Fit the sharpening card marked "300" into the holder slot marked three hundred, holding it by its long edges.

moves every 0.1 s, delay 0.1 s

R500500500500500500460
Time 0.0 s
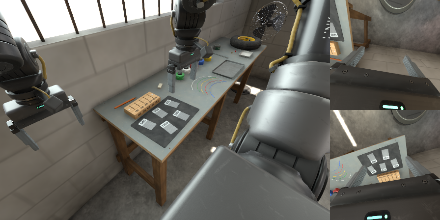C541 R517572368500600500432500427110e573488341 L427583320500600500432500427110e426493254

R501503503500496500460
R502509508500489500460
R503517516500479500500
R504523522500470500500
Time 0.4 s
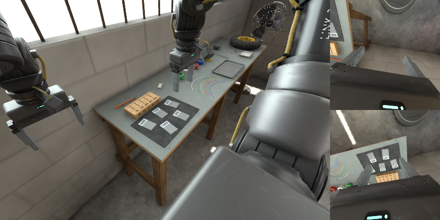C541 R517574370500600500439500421071e573488342 L427583320500600500432500427110e426493254

R504529527500462500500
R505533529500457500500
R505535529500454500500
R505535527501453500500
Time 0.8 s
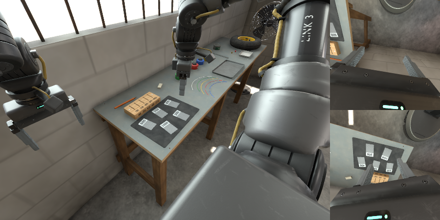C541 R519586381500600499487499401066e569493348 L427583320500600500432500427110e426493254

R505534526501452501500
R505534524501453501500
R504533522501453500500
R503534521501452500500
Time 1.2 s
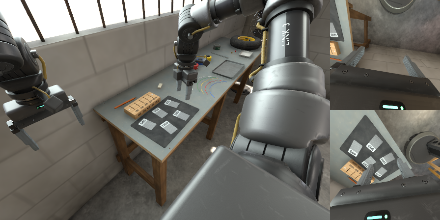C541 R521600391500600499550500414066e565499355 L427583320500600500432500427110e426493254

R503533519501453500500
R503533517500453500500
R503532515500453500500
R502532514500452501500
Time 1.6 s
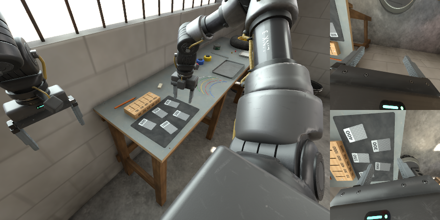C541 R522614399501600499592499462066e558505361 L427583320500600500432500427110e426493254

R502531512501453501500
R502531510501453501500
R502531508501453500500
R501530506500453500500
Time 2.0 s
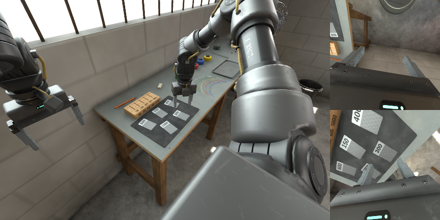C541 R523626403500600500597500526066e552511365 L427583320500600500432500427110e426493254

R500527504500457500500
R500524502500462501500e494516507
R501519501501470501500e498514506
R501513500500478501500
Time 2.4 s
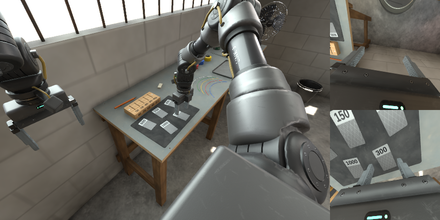C541 R523637405500600500568500574066e546518368 L427583320500600500432500427110e426493254

R500507500500487500500
hold
hold
hold
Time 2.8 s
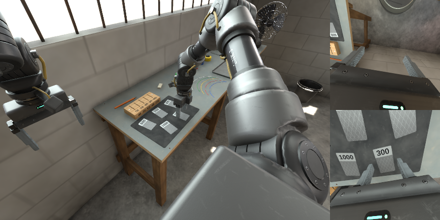C541 R523640405500600500555500584066e544520370 L427583320500600500432500427110e426493254

hold
R500501500
R500502500
R500504500
R500505500
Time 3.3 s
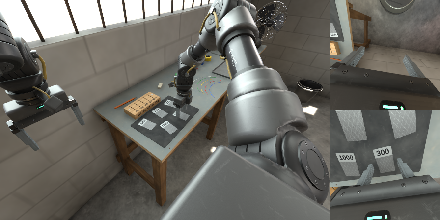C541 R523640405500600500555500583066e544521370 L427583320500600500432500427110e426493254

R500505500
R500504500
R500504500
R500505499
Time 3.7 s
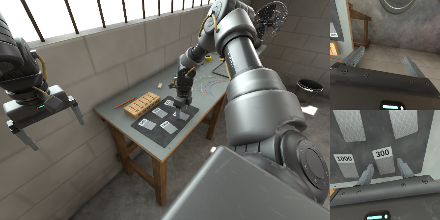C541 R523642405500600500555500583066e544522370 L427583320500600500432500427110e426493254

R500505499
R500505499
R500504500
R500505500
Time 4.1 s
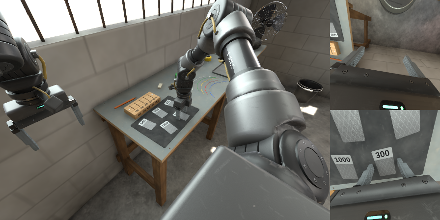C541 R523644405500600500555500583066e544524371 L427583320500600500432500427110e426493254

R500500500
hold
hold
hold
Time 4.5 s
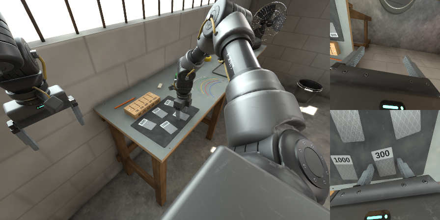C541 R523645405500600500555500583066e544524371 L427583320500600500432500427110e426493254

hold
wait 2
R500501500500500500460
R500501500501500500460
R500501500500500500460
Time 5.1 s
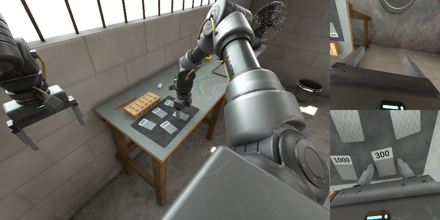C541 R523645405500600500555500583059e544524371 L427583320500600500432500427110e426493254

R500501500500500500460
R500501500500502500490
R500501500500510500490
R501501500500520500490
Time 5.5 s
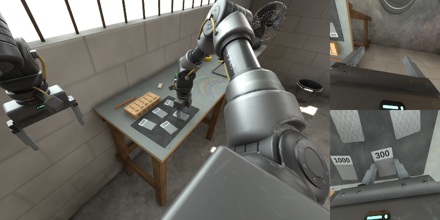C541 R523645405500600500557500582050e544524371 L427583320500600500432500427110e426493254

R502501498500533500500
R503501498500544500500
R504501497500549500500
R505501496500550500500
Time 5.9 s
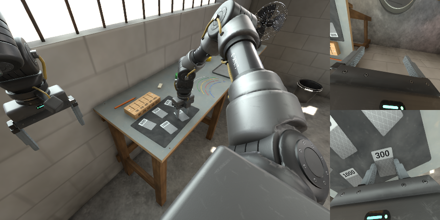C541 R524645405500600500588500547050e548526371 L427583320500600500432500427110e426493254

R504501496500550500500
R504501496500550500500
R505501495500550500500
R505501496500550500500
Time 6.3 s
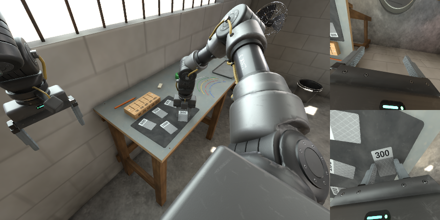C541 R526645403500600500598500480050e555528371 L427583320500600500432500427110e426493254

R505501495500550500500
R506501495499550500500
R506501495500550500500
R506501495500550500500
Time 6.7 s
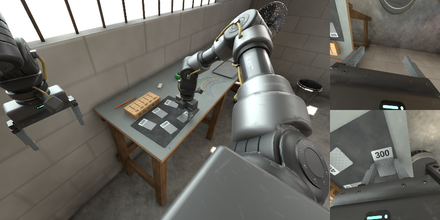C541 R528645402500600500563500423050e561531371 L427583320500600500432500427110e426493254

R507501495500550500500
R506501495499550500500
R506501495500550500500
R507501495500549500500
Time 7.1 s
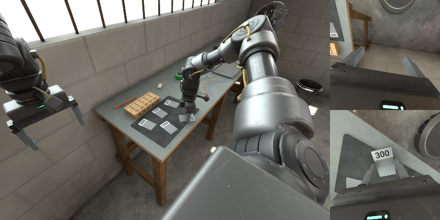C541 R530645400500600500500500400050e567534370 L427583320500600500432500427110e426493254

R507501495500542500500
R505501496500534500500e503500499
R503501497499525500500
R501501498500516500516
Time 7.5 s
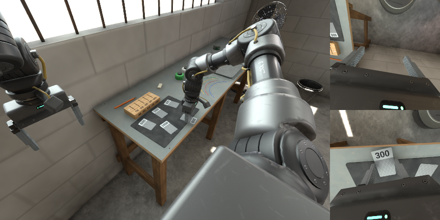C541 R533645398500600500448500415050e572537369 L427583320500600500432500427110e425493254

R500500498500508500500
hold
R500500499
hold
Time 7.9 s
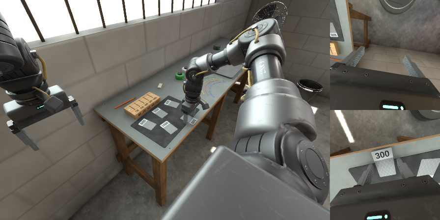C541 R533645398500600500439500421066e572536369 L427583320500600500432500427110e426493254

hold
hold
hold
R500498500503500504500
R500497500506500508500
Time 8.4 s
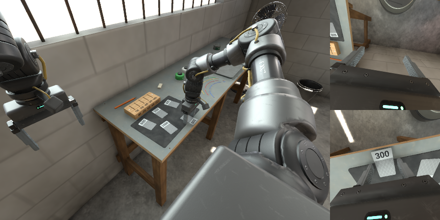C541 R533645398500600500439500421066e572536369 L427583320500600500432500427110e426493254

R501495500510500514500
R503493500514500518500
R501494498515500519500
R498497497514500519500e560592451
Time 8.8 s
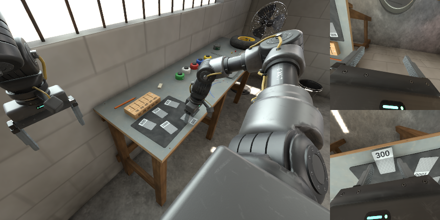C541 R534643398483598512439500421066e592544361 L427583320500600500432500427110e426493254

R498498498513500519500
R503497499514500519500
R503496499516500519500
R504497498516501520500
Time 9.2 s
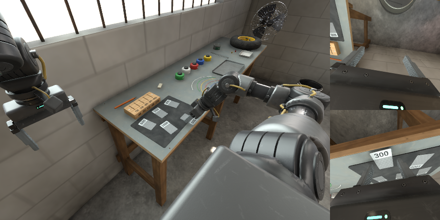C541 R533641397459586530440498420066e611579340 L427583320500600500432500427110e426493254

R504499498516501521500
R504500499516500521500 L500500500
R504501499517500520500
R504501498517501520500
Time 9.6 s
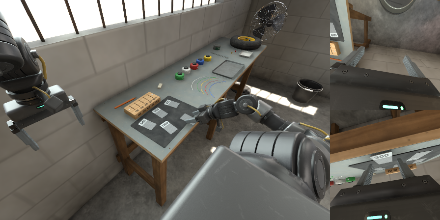C541 R534641396438563546440499420066e615602316 L427583320500600500431500427110e426493254

R503502498514501518500
R502504498510500513500
R501505499506500508500 L500500500
R500506499
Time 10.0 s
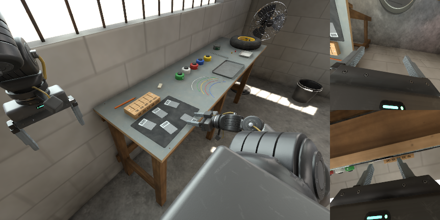C541 R536641396426538556440500420066e611616299 L427583320500600500432500427110e426493254

R500504500
R500501500500500500460
R500500500500500500460
R500500500500500500460
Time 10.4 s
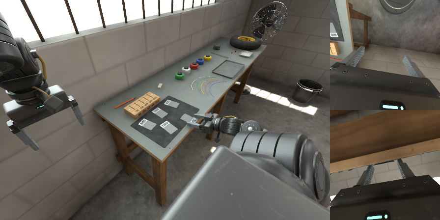C541 R536643396425534557439500420062e609618297 L427583320500600500432500427110e426493254

R500500500500500500460
R500500500500500499490
R500500500500500499490
R500500500500500500490
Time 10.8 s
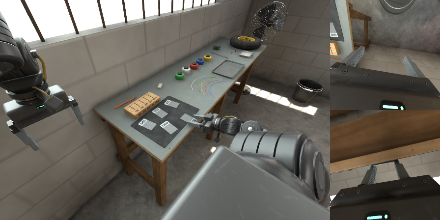C541 R536643396425534557439500420050e609618297 L427583320500600500432500427110e426493254

hold
hold
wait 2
R499494500
R498487501499499499500
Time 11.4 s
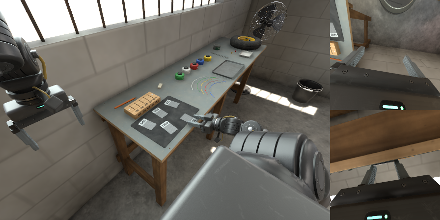C541 R536643396425534557439500420050e609618297 L427583320500600500432500427110e426493254

R492484503498494497500
R483485506497487495500
R470484508496481494500
R460482510495476492500
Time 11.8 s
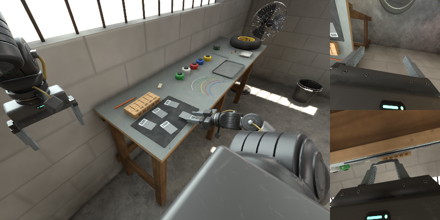C541 R533638397422538550446500416050e612613305 L427583320500600500432500427110e426493254

R452480509495474490500
R450480507497474489500
R458482506499479491500
R469485506500484493500
